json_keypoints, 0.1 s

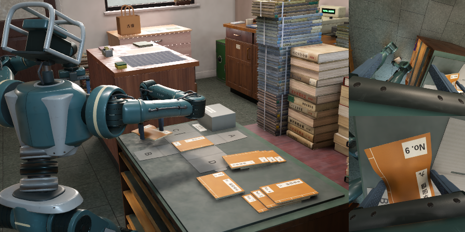R 434 -180 53, 0 0 -100, 92 -40 0, 103. L 370 154 225, 0 0 -100, 67 -74 0, 110. Base. Camera -1055 -912 726, 87 36 -34, 37 -93 -5
{"right": {"points": [433.9, -180.3, 173.1, 377.2, -155.7, 53.2, 490.2, -204.8, 53.0]}, "left": {"points": [370.0, 153.4, 345.0, 413.2, 105.3, 224.8, 326.0, 201.8, 225.2]}, "base": [0.0, 0.0, 0.000]}

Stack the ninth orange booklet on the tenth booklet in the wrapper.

{"right": {"points": [436.1, -226.3, 174.1, 375.3, -218.9, 54.2, 496.4, -233.7, 54.0]}, "left": {"points": [369.9, 153.4, 345.0, 413.1, 105.4, 224.8, 326.0, 201.8, 225.2]}, "base": [-0.2, 0.0, 0.000]}
